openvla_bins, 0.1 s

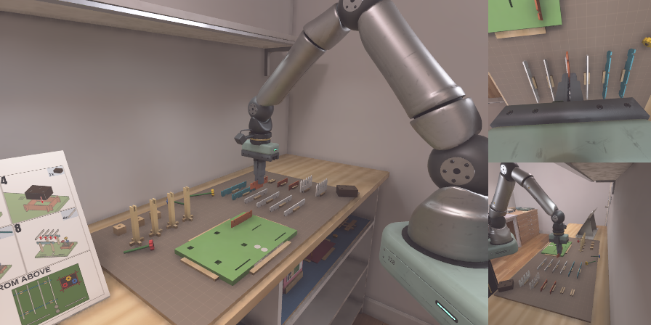R 48 54 927, 0 96 27, -78 -18 61, 2. Base. Camera 1202, 0 -96 -27

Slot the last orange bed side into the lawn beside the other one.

126 135 108 128 128 128 0 128 128 128
